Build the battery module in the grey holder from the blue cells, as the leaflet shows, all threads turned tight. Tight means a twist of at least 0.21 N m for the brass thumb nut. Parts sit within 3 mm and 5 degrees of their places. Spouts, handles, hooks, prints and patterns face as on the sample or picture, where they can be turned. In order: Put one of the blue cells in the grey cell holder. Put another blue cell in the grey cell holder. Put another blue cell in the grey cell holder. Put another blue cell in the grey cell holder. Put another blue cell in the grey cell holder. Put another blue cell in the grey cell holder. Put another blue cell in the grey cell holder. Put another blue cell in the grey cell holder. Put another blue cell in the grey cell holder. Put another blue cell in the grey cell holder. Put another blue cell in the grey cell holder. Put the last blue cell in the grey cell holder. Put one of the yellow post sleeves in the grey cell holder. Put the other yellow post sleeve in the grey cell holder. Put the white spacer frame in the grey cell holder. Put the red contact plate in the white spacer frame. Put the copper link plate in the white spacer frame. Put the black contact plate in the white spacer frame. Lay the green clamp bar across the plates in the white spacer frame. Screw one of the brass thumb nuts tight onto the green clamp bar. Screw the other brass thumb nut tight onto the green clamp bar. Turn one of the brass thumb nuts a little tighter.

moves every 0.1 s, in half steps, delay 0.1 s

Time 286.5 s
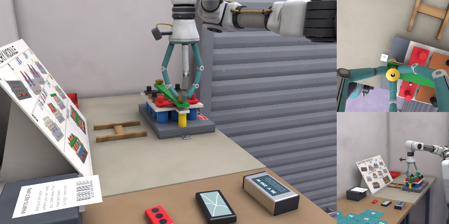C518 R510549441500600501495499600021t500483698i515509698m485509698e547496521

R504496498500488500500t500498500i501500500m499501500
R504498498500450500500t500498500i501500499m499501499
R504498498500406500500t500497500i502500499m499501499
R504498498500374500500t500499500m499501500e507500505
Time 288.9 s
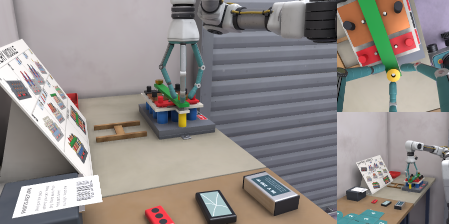C518 R509549441500600500590500456035t500476699i521512700m479512700e547498521

R503498496500356500500
R503498496500356500500
R504498498500356500500
R504498498500356500500
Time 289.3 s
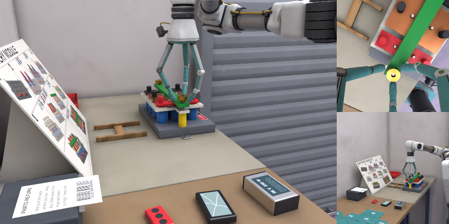C518 R509549441500600500593500538035t500476699i521512700m479512700e547498521

R504498498500362500500t500502500i497499500m503498500e507496505
R504496498500402500500t500504500i495498500m505497500
Rt500504500i495497500
R504498498500484500500t500504500i496497500m504497500
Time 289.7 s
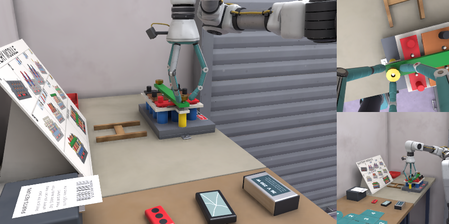C518 R510549441500600500540500592031t500477699i519511700m482511700e547498521

R502498499500506500500t500504500
R502498499500546500500t500503499i495497498m506497498
R502498499501590502500t500508497i488493495m513493495
R502498499501622502500t500513495i480489492m520488491
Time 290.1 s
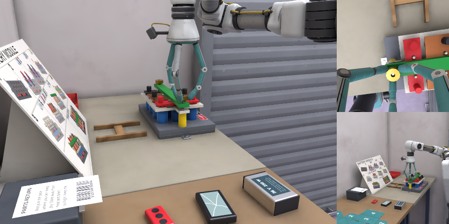C518 R510549441500600500540500592024t500482699i516509700m484509700e547497521

R502496499501638502500t500513495i479491492m520486491
R502496499500644500500
R502496499500646500500t500512496i479493492
R502496499500646500500m520485491
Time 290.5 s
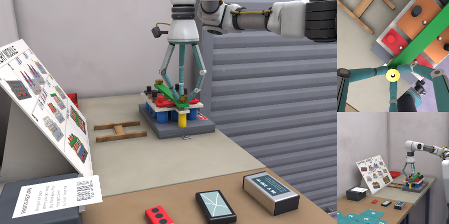C518 R510549441500600500591500541021t500484698i515507699m486510699e547498521

R502496499501644502500
R502496499501644502500e508490507
R503496501501646502500i478493492m519485491
R503496501501646502500
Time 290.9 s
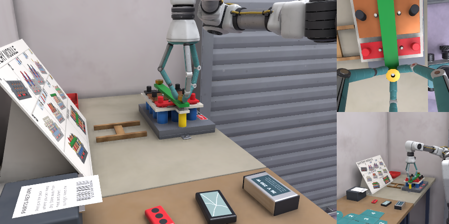C518 R510549441500600500591500459021t500484698i515507699m485510699e547498521

R503496501500646500500
R502496499500646500500
R502496499500646500500
R502496499501646502500
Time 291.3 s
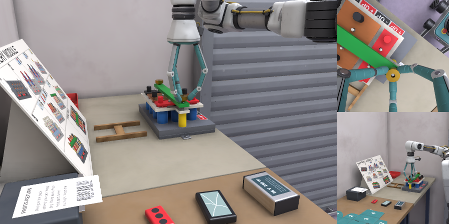C518 R510549441500600500540500408021t500484698i514508699m485509699e547497522

R502496499501646502500
R502496499501646502500i478494492m520485491
R503496501501646502500e507492505
R503496501500646500500
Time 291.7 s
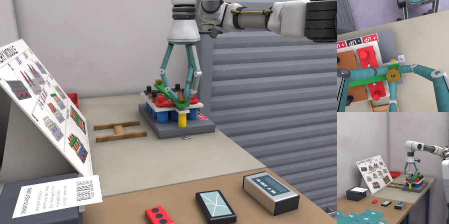C518 R510549441500600500449500414021t500484698i515508699m485509699e547497521

R503496501500646500500
R503496501500646500500
R502496499500644500500
R504496498501644502500
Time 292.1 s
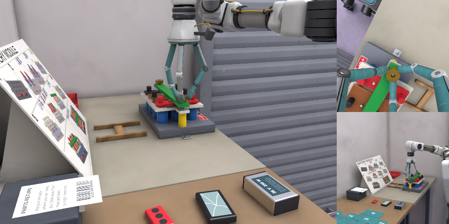C518 R510549441500600500402500481021t500484698i514508699m485509699e548496522

R504496500501646502500
R504496500500646500500
R503496501500646500500
R502496499500646500500e505492504
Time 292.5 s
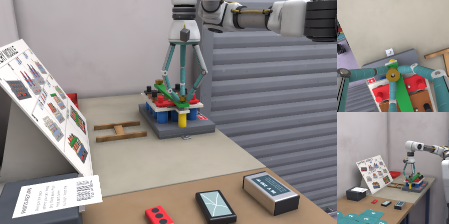C518 R510549440500600500421500561021t500484698i514508699m485509699e547496522

R504496498500638500500
R504496498500598500500
R504496500500554500500
hold
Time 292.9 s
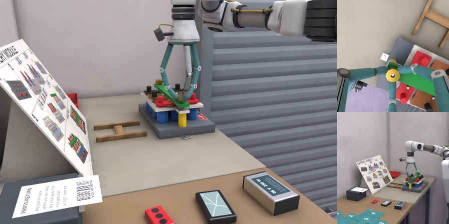C518 R510549440500600500486500599021t500484698i514508699m484508699e547495522

hold
R505496497
hold
hold
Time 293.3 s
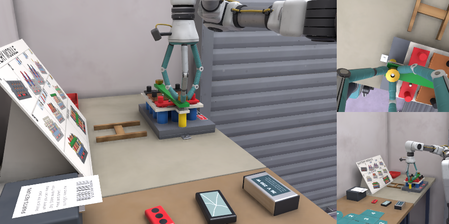C518 R510549441500600500495500600021t500484698i514508699m484508699e547495522

R505496497500496500500t500506498i489497496m511493496
Rt500499500i500499500m500500501
R505496497500494500500i501500500m499500500
R505496497500488500500t500498500i501501500m499501500
R504496498500450500500t500498500i501501500m498501500
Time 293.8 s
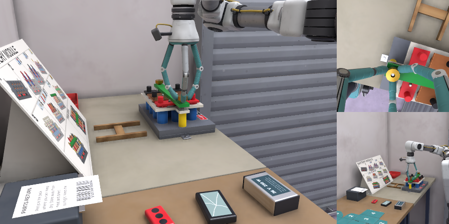C518 R510549440500600500494500600024t500482698i516509699m483509700e547495521

R504498498500406500500t500497500i501501500m498501500
R504498500500374500500i502501500m497501500
R504498500500360500500t500499500i503502500m497501500
R504498500500356500500t500499501m498502500
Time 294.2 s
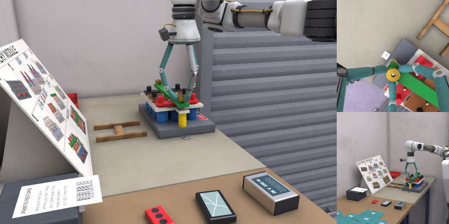C518 R510549440500600500453500588029t500479698i518510699m481510700e547496521

R503496501500356500500t500498501i502501500
R503498501502356499500t500498501
R503496501500356500500t500498501e506498503
R502498499500356500500i501500500
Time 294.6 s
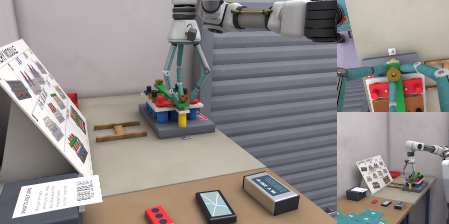C518 R510549441500600500403500524034t500477699i520512699m479512700e547497522

R502496499500356500500
R502496499500354500500
R502498499500354500500
R502498499500356500500
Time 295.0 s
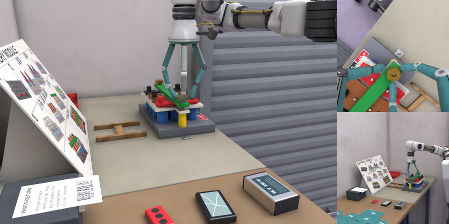C518 R510549441500600500412500453035t500476700i521512699m479512700e547497522

R502498499500356500500e504500503
R502496499500356500500
R501496497500356500500
R502496499500356500500
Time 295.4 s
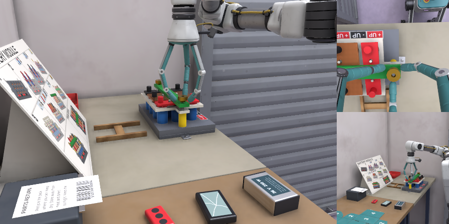C518 R510549441500600500486500401035t500476700i521512699m479512700e547497522

R502498499500354500500
R501498497500354500500e503500501
R501498497501354502500
R501498497501356502500
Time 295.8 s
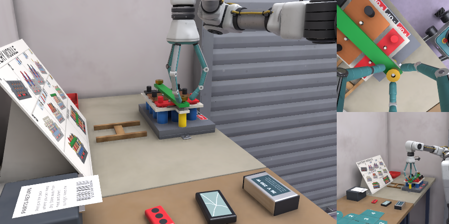C518 R510549441500600500565500424035t500476700i521512699m479512700e547497522

R503498496500356500500
R503498496500356500500
R503498496500356500500
R504496498500356500500e503500501
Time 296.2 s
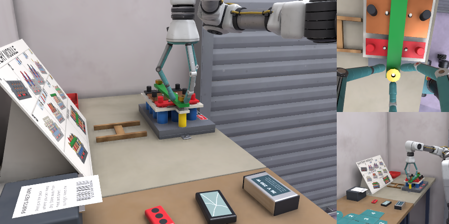C518 R509549441500600500600500497035t500476700i521512699m479512700e547498521

R504496498500356500500
R503496496500356500500
R504498498500362500500t500503500i498499500m503498500
R504498498500402500500t500506500i496498500m505497500
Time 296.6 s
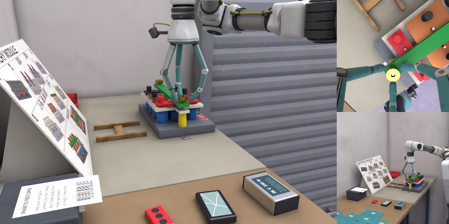C518 R510549441500600500569500572035t500476700i521512699m479512700e546498521

Ri496498500
R504496498500484500500t500505500i496498500m504498500
R504496498500506500500t500502499i499499500m503499499
R502498499501546502500t500506498i494496498m509495497e507494505
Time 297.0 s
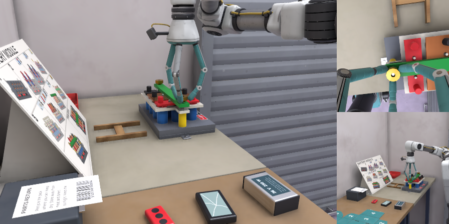C518 R510549441500600500533500594025t500482700i517510699m483510700e546499521

R502498499501590502500t500510497i488493496m513492495
R500498500501622502500t500511497i486493495m514491495
R500498500500638500500t500511496i485493495m515490494
R501496502500644500500i487494495m513491494
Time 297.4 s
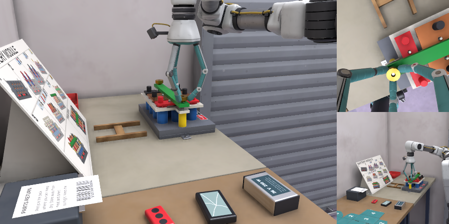C518 R510549440500600500568500574022t500484699i516508699m485509699e546498521

R501496502500646500500t500511496i485492494m516490494
R503496501501646502500t500513496i483491493m518489493e508494507
R503496501501644502500t500514495i481490493m520488492
R503496501501644502500
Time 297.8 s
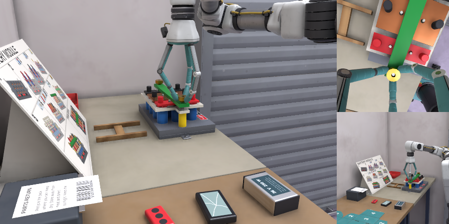C518 R509549441500600500600500499021t500484699i515509699m485509699e547498521

R503496501500646500500
R504496500500646500500
R504496500500646500500
R504496500501646502500t500511497i484491494m517490494
